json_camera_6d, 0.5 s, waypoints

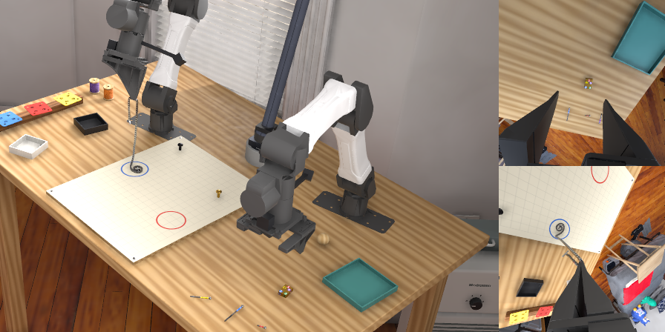R -277 -172 1923, -28 95 14, -9 12 -99, 1. L 76 154 1645, -6 83 55, 79 37 -49, 75. Camera 1131, 8 -83 -55
{"right": {"position": [-0.277, -0.172, 1.923], "rotation": [0.955, 0.292, -0.055, -0.093, 0.117, -0.989], "gripper": 0.001}, "left": {"position": [0.076, 0.154, 1.645], "rotation": [0.611, -0.406, 0.679, 0.789, 0.373, -0.487], "gripper": 0.075}}

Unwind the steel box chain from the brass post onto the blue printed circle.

{"right": {"position": [-0.276, -0.126, 1.917], "rotation": [0.975, 0.220, -0.002, -0.059, 0.253, -0.966], "gripper": 0.000}, "left": {"position": [0.076, 0.154, 1.645], "rotation": [0.612, -0.406, 0.679, 0.789, 0.374, -0.488], "gripper": 0.075}}
